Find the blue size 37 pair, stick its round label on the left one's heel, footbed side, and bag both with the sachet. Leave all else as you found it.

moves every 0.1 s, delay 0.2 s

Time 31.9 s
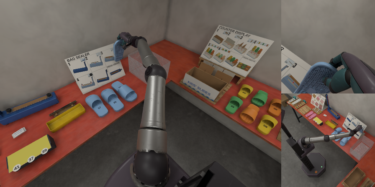C548 R461616489455574550450433555007t515534623i522557624m505556624r490543556l478542551e516594363 E458548

Re490522499
Re490521500
R500499498t504536481i499485493e491520500
Re492518501
Re493516501
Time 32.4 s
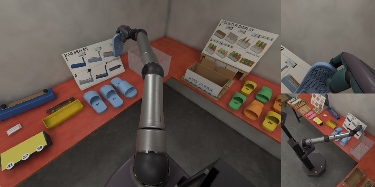C548 R461606489455574550450433555007t515534623i522557624m505556624r490543556l478542551e513591363 E458548

hold
Re495509501
hold
hold
hold
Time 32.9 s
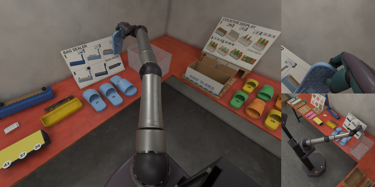C548 R461602489455574550450433555007t514534623i523557624m505556624r490543556l478542551e511591363 E458548

hold
R504501494501500501500
R508504489501499501500
R518507479503498503500
R525510470504497504500
R534515458506496506500
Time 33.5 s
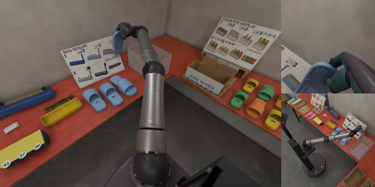C548 R463603486454573550451432554007t514534623i523557624m505556624r490543556l478542551e518587361 E458548

R541518448507495507500
R545520442508495509500
R547521440509494509500
R542526446509495509500
R536531455508495508500
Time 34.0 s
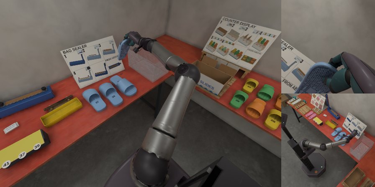C548 R479611467444563554455422544007t514534623i523557624m505556624r490543556l478542551e553587348 E458548

R524536470506497506500
R515539482504498505500
R508540490503499504500
R506540493502499503500
R505540494502499503500
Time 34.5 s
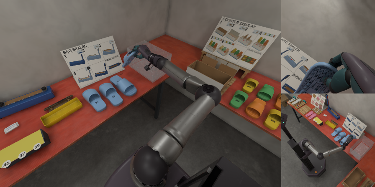C548 R489625455437553557461415536007t514534623i523557624m505556624r490543556l478542551e571606339 E458548

R505540494502499503500
R505539494502500503500
R505539494502500502500
R507537492502500502500
R509537490502500502500
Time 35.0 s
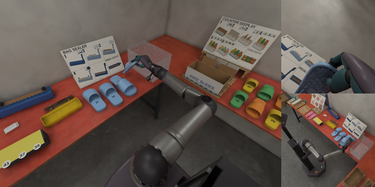C548 R491642453435549558464413533007t514534623i523557624m505556624r490543556l478542551e572622338 E458548

R513534487
R515533485
R516533484
R515534485
R514534486i498488495m500486493e504514491
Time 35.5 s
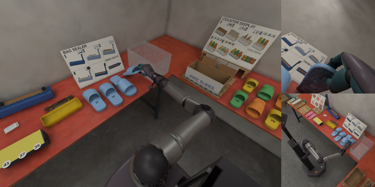C548 R497656448434547559466411531006t514534623i523555623m505555623r490543556l478542551e575632334 E458548

R512533488
R509528490t504538480i498490497m498489496
R507521493m496490496
R504512495m497489495
Rm499486493
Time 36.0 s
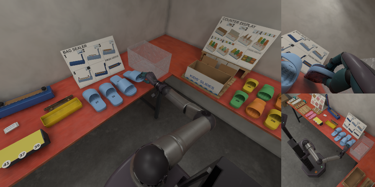C548 R501669444434546559466411531006t513533624i523553623m506555623r490543556l478542551e576639330 E458548

hold
R500500499t505538479m498487494
hold
hold
R502504498500500499500t503521492i499495498m500493497
